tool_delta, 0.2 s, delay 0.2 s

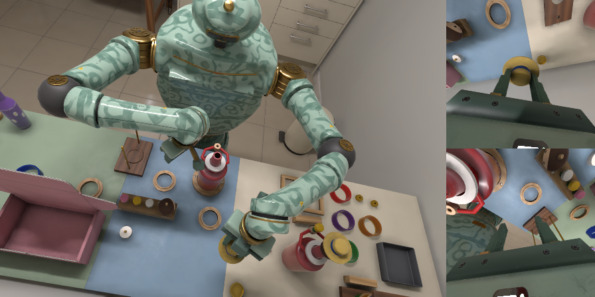R -14 694 362, -13 98 14, -71 1 -70, 59. L 154 666 91, -12 98 -15, 80 0 -60, 39. Base. Camera 1678, 16 86 49, 98 -18 0

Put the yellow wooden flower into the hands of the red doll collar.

R507579537492490469487 L500500500500500500490 B500500500
